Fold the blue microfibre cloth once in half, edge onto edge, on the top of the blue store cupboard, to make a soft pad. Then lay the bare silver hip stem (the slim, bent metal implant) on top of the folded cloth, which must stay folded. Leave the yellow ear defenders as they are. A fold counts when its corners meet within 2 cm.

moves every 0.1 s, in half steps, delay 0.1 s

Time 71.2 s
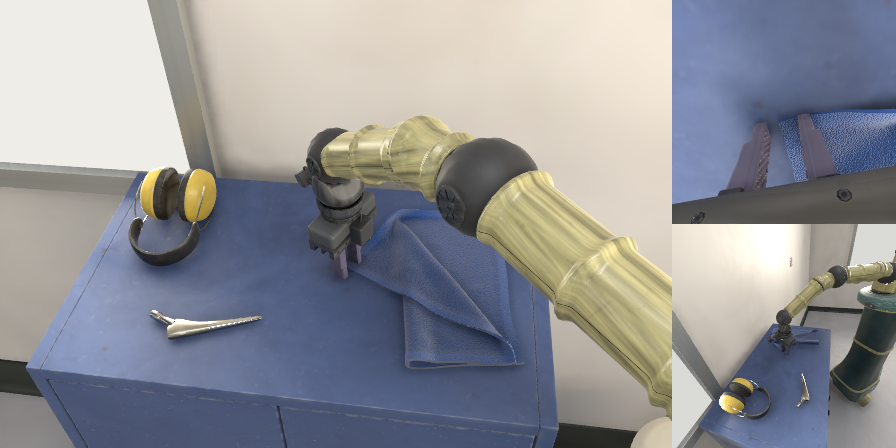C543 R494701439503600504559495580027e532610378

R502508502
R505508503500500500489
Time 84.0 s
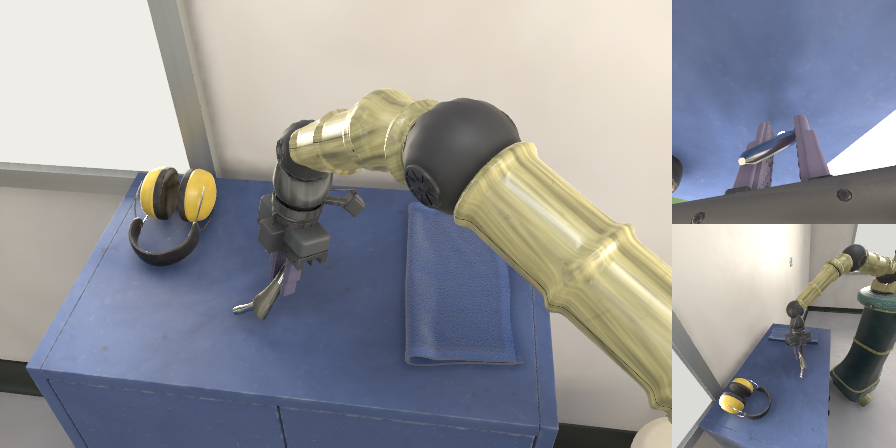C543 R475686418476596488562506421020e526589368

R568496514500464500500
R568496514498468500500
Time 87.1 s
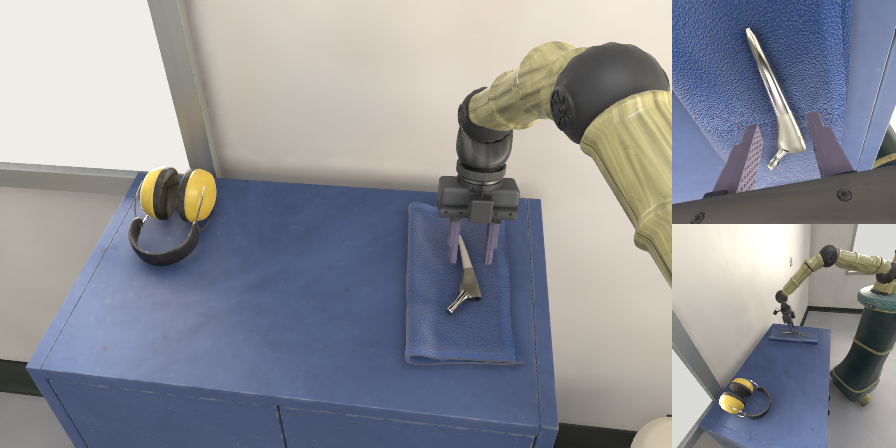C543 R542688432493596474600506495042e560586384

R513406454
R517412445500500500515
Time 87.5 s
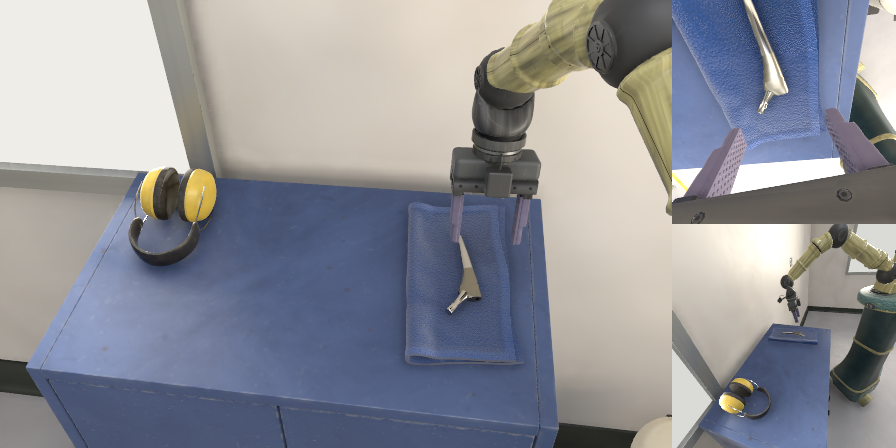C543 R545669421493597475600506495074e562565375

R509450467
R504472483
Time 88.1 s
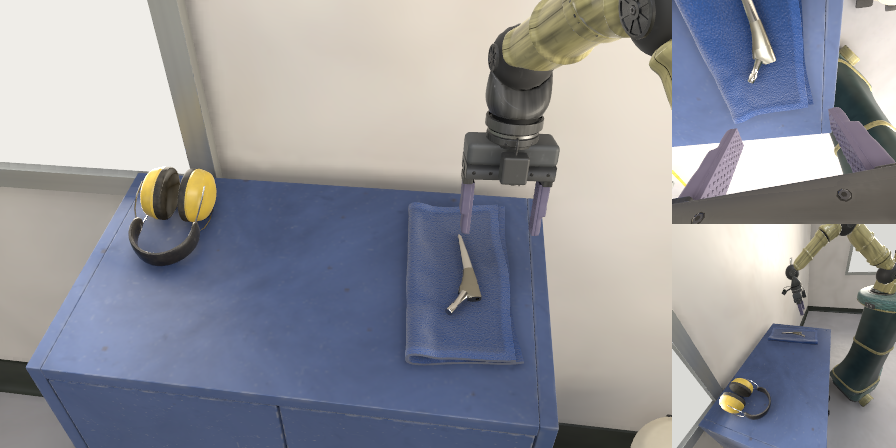C543 R546662416494596474600505495080e563558370

hold
hold
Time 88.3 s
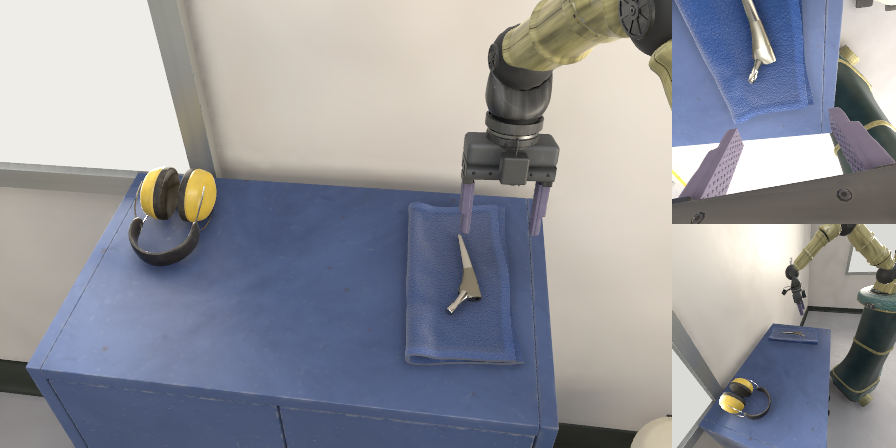C543 R546662416494596474600505495080e563558370

hold
hold
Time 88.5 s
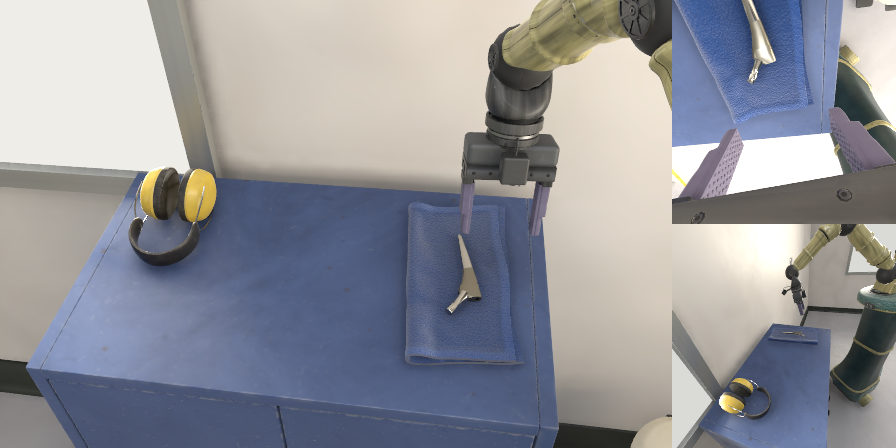C543 R546662416494596474600505495080e563558370

hold
hold
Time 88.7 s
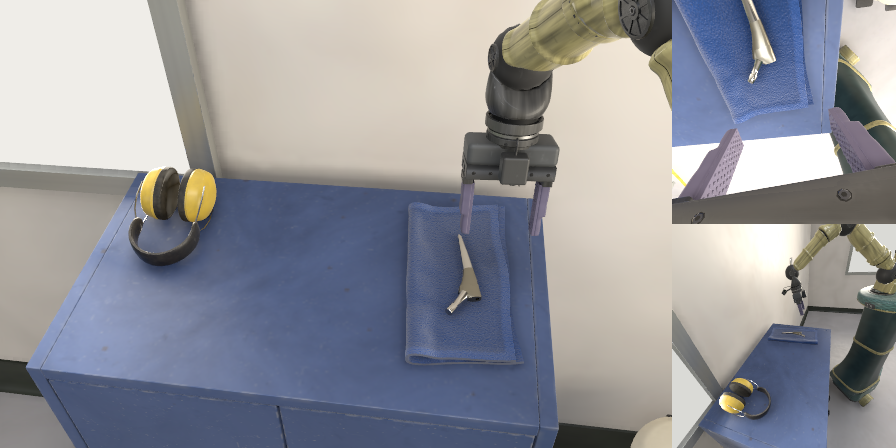C543 R546662416494596474600505495080e563558370

done
